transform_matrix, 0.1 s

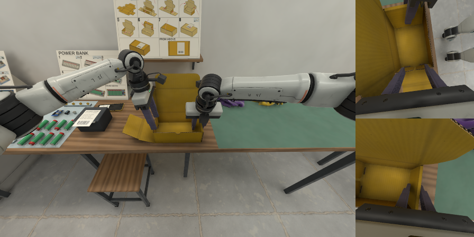R 541 -95 40, 29 0 -96, 0 -100 0, 30. L 541 105 81, 1 -15 -99, -100 0 -1, 68. Base. Head 0 43. Camera 152 0 457, 73 0 -68, 0 -100 0
right matrix: 0.956 0.005 0.294 0.541 0.005 -1.000 -0.002 -0.095 0.294 0.004 -0.956 0.040; gripper: 0.030
left matrix: -0.003 -1.000 0.010 0.541 -0.989 0.002 -0.148 0.105 0.148 -0.010 -0.989 0.081; gripper: 0.068
base: 0.000 0.000 0.000
head: 0.000 0.750

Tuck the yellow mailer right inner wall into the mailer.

right matrix: 0.956 0.005 0.294 0.541 0.005 -1.000 -0.002 -0.098 0.294 0.004 -0.956 0.027; gripper: 0.000
left matrix: -0.003 -1.000 0.004 0.542 -0.989 0.002 -0.146 0.105 0.146 -0.004 -0.989 0.075
